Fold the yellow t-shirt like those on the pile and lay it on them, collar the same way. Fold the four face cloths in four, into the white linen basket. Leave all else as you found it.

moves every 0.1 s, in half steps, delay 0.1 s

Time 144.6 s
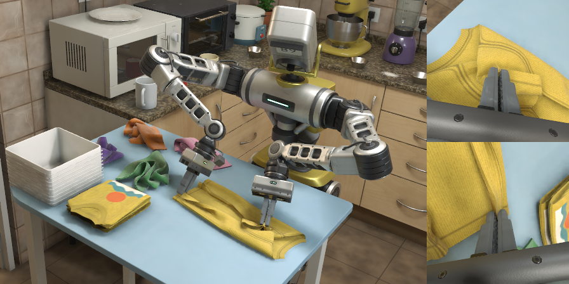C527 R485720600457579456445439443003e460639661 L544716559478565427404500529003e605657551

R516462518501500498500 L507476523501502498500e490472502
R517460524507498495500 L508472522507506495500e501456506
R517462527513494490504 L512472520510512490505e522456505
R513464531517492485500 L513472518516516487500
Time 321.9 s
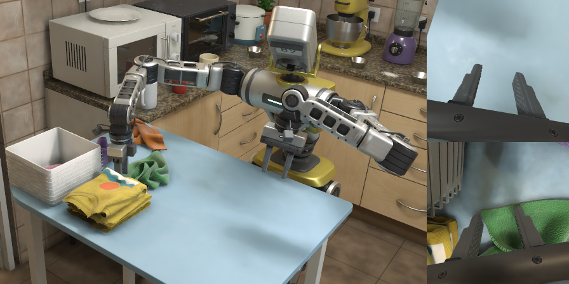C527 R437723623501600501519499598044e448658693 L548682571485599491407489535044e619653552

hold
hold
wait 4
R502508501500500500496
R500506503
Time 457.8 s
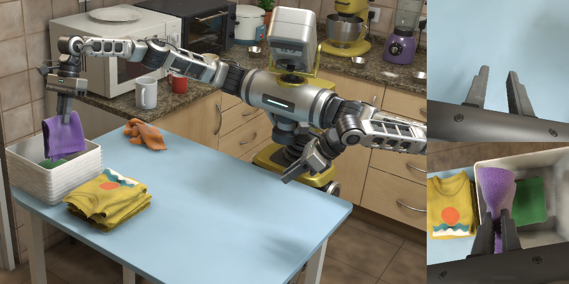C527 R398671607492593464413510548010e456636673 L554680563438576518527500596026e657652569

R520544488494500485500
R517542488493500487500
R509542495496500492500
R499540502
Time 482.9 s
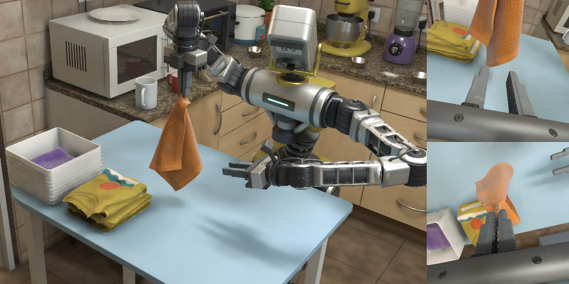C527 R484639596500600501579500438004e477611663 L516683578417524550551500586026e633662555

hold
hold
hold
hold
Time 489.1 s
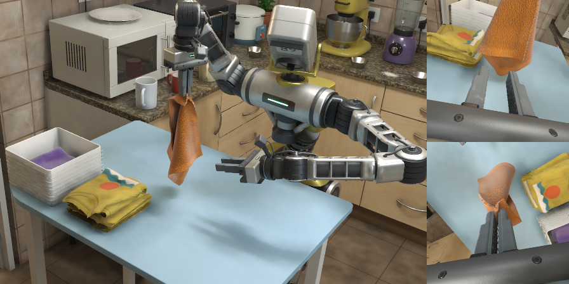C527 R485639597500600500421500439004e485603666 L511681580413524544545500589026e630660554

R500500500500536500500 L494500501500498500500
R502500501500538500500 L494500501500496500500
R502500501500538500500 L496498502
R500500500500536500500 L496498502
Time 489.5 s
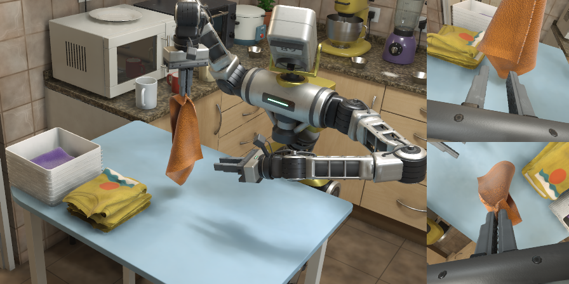C527 R485639597500600500407500462004e487602666 L510681580413524542543500590026e629660554

R500500500500536500500 L495500503500498500500
R500500500500538500500e500498500 L493500502
R500500500500538500500 L495498503
R500500500500538500500 L494498501500498500500
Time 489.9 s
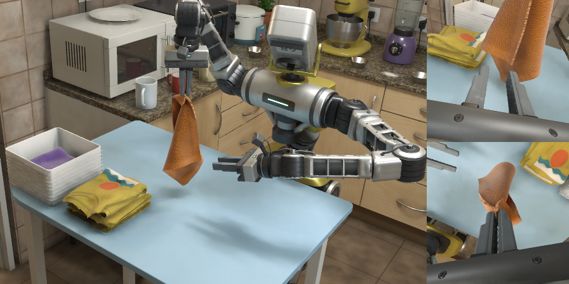C527 R485639597500600500401500485004e487601667 L509681580412524541542500591026e628659553

R500498500500536500500e500500500 L494500501
R500498500500536500500 L495500503500498500500
R499500502500538500500e497502500 L493500502
R500500500500538500500 L493498502500498500500
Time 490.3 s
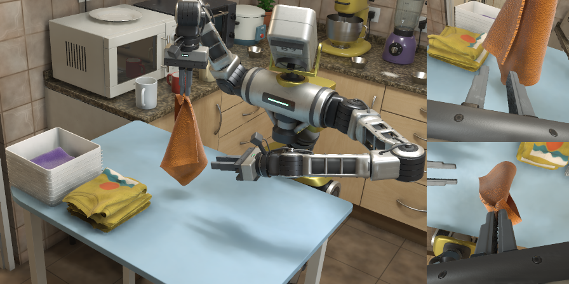C527 R485639597500600500401500516004e488601667 L507681581412524540541500591026e627658553

R500500500500536500500 L494498501
R500500500500536500500 L495498503500498500500
R502500501500530500500e496502499 L496500502
R500500500500520500500 L496500502500498500500
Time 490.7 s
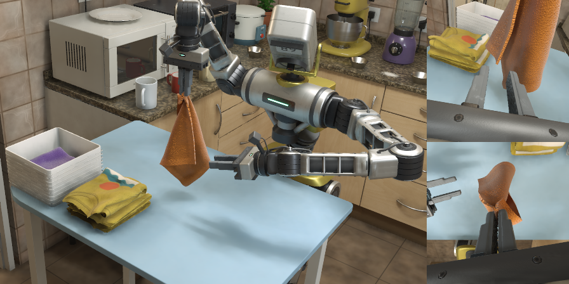C527 R485639597500600500409500542004e488601667 L506681581411524539540500592026e626657553

R500500500500510500500
R500500500
hold
hold
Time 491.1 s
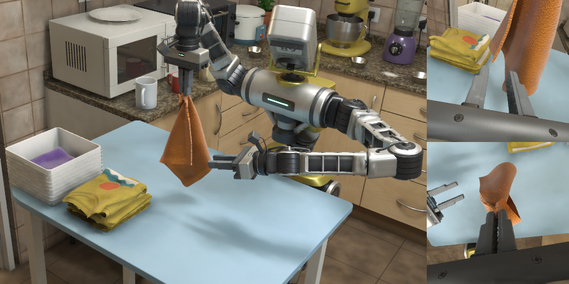C527 R485639597500600500413500550004e487601667 L505681581411524538539500592026e626657553

hold
hold
hold
hold
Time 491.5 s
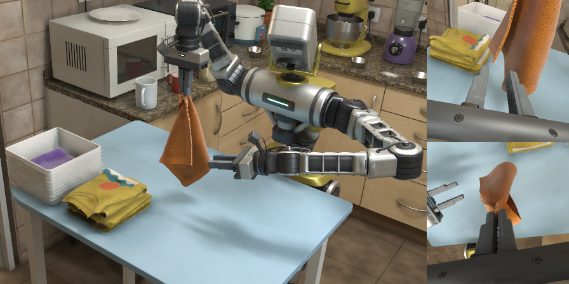C527 R485639597500600500413500550004e487601667 L505681581411524538539500592026e626657553

hold
hold
hold
hold
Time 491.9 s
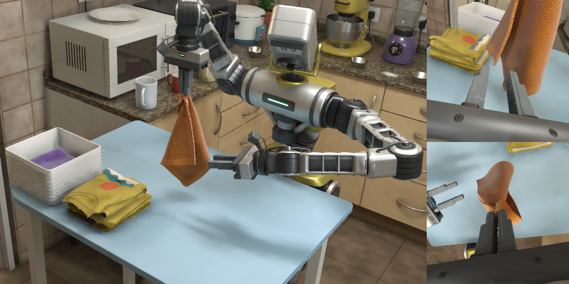C527 R485639597500600500413500550004e487601667 L505681581411524538539500592026e626657553

hold
hold
hold
hold
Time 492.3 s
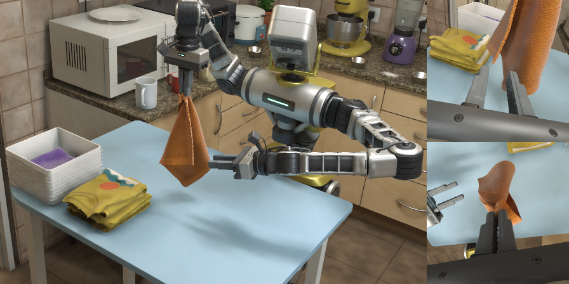C527 R485639597500600500413500550004e487601667 L505681581411524538539500592026e626657553

hold
hold
hold
hold
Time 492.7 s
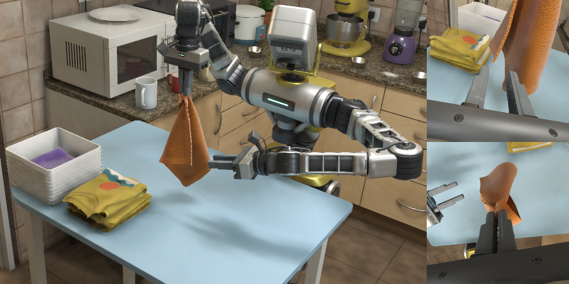C527 R485639597500600500413500550004e487601667 L505681581411524538539500592026e626657553

hold
hold
hold
hold
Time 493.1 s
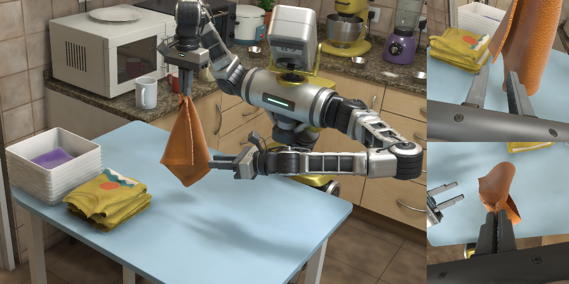C527 R485639597500600500413500550004e487601667 L505681581411524538539500592026e626657553

hold
hold
hold
hold
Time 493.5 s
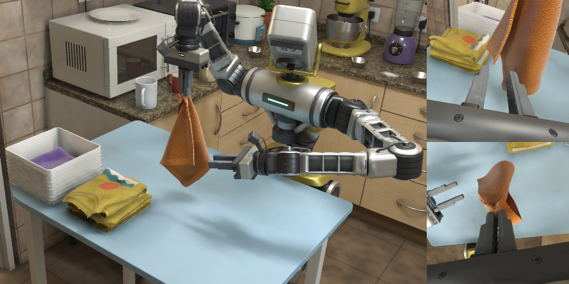C527 R485639597500600500413500550004e487601667 L505681581411524538539500592026e626657553

hold
L492500501
L483502502
L473504502
L468504502500500500504
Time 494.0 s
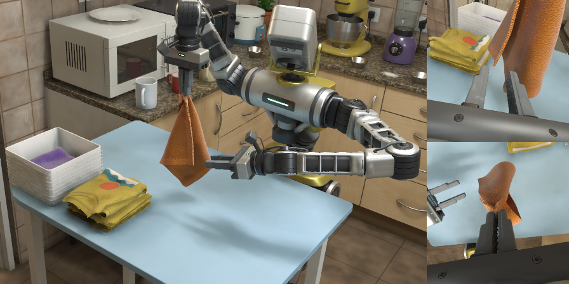C527 R485639597500600500413500550004e487601667 L503681581411524538539500592026e624657553

L465504505
L467504509
L468506511
L468508511
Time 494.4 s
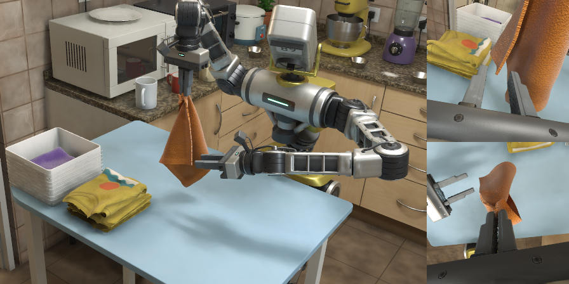C527 R485639597500600500413500550004e487601667 L497682583411524538539500592030e616657552

L467508512
L469508513
L476506511
L485504509
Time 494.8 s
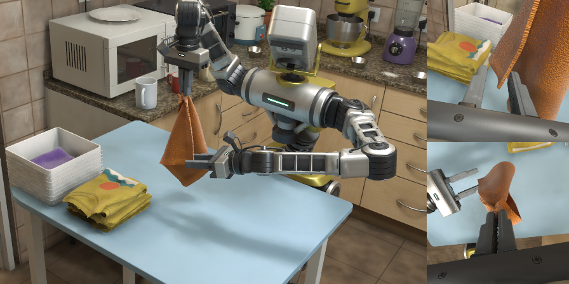C527 R485639597500600500413500550004e487601667 L489683586411524538539499592030e609657551

L493502505
hold
hold
hold
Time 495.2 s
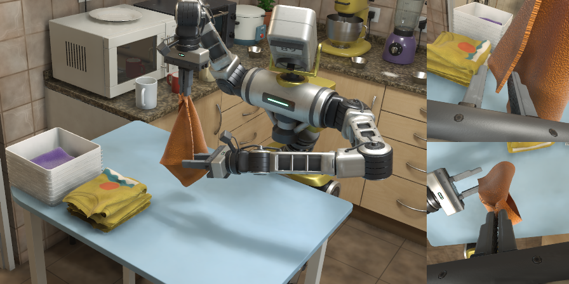C527 R485639597500600500413500550004e487601667 L488684586411524538539500592030e606657551

hold
L500500500500500500485
hold
hold
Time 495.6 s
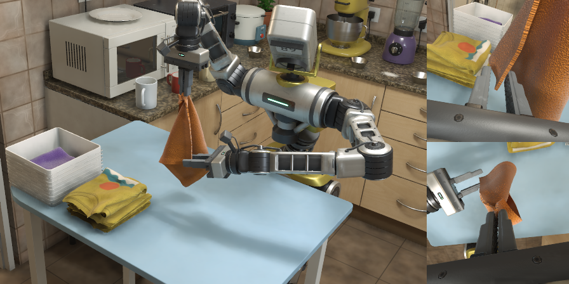C527 R485639597500600500413500550004e487601667 L488684586411524538539500592015e606657551

hold
L500500500500500500485
hold
hold
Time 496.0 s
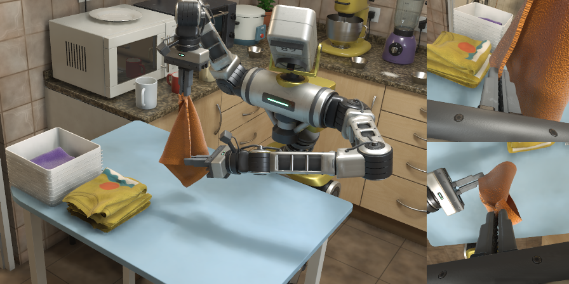C527 R485639597500600500413500550004e487601667 L488684586411524538539500592003e606657551

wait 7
R504500495500496500500 L515498497497500495500
R506500489500488500500 L533496493494498488500
R510500485502482501500 L552494490491496480500
R512500482502478501500 L560492489490496474500
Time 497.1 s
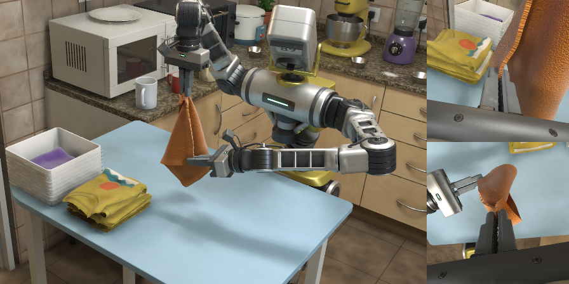C527 R486639596500600500411500546004e488602666 L491683586412529537538500592003e609652552

R513500477500476500500 L564488487490494471500
R514500476498476499500 L562488486490490471500e532386546
R516502477497476498500 L560486486492484475500e531388558
R516502477495474496500 L557484487493478477500e527396565
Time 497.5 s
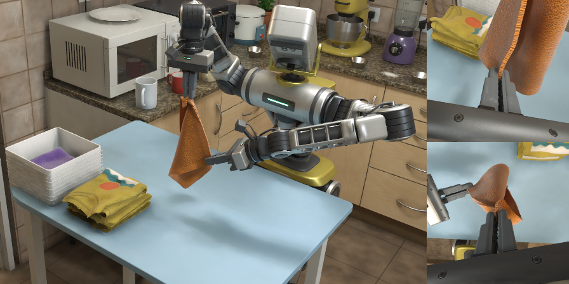C527 R488639592500600500405500533004e489603661 L503682583417545531535500594003e617630558

R515502478497478495500 L548484488495478481500e522412566
R512502482498482496500 L540484488495480483500e517430559
R511502483497482498500 L536486490497482485500e521456545
R513502480495480496500 L536486493497482485500e529474531
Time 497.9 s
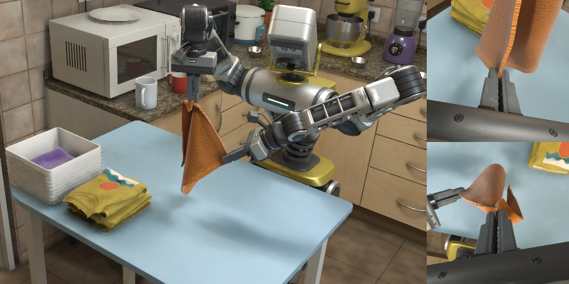C527 R491639587503600498401503515004e490605657 L515678580422560516519499598003e622612571

R516502477495480496500 L542484493498478483500e533482529
R518504474495478496500 L543482494499474482500e532480533
R520506472494476495500 L547482496501472480500e530478539
R521508471492474494500 L547484499502472478500e526478541
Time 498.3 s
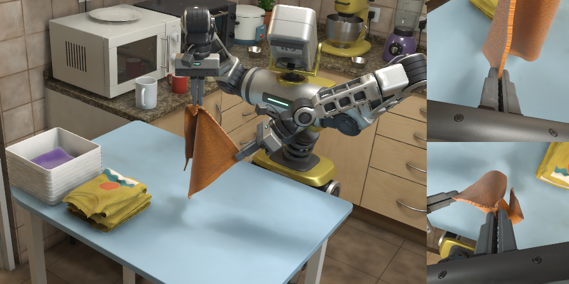C527 R495640582506600496400506500004e491607653 L524675579428569503504500600003e629607578

R521510471492474494500 L547486502503472477500e522482536
R521512471491476495500 L543484504503472477500e517486529
R522514469491476495500 L540484504502472478500e512488523
R524514470491474495500 L538486507505474478500e509494515
